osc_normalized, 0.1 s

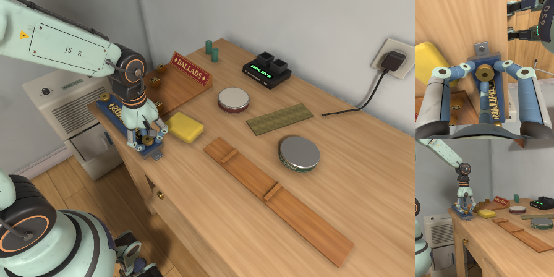R 305 44 1038, 1 0 -100, -75 66 -1, 41, tips 0 -28 147, 24 14 147, -25 14 146. Base. Camera 139 -393 1577, 43 46 -78, 73 -68 0

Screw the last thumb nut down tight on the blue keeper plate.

[0.000, 0.000, 0.000, 0.004, -0.002, 0.316, 0.51, 0.000, 0.031, 0.000, -0.027, -0.013, -0.001, 0.028, -0.016, 0.001, 0.000, 0.000, 0.000]
